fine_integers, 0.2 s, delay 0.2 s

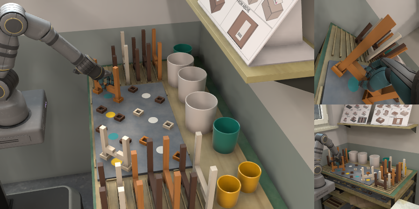R 449 136 68, 6 5 -100, 71 70 8, 12, tips 13 27 105, 20 52 105, 4 52 105. Base. Camera 410 -1181 929, 16 79 -59, 98 -20 -1
44871,13630,6845,12009,28666,1129,1185,1290,2738,10471,2000,5196,10540,418,5170,10503,0,0,0

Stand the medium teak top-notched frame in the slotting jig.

44902,13656,6792,11970,28679,1131,2569,1270,1956,10482,2016,5794,10540,418,5842,10523,-3,-7,-1
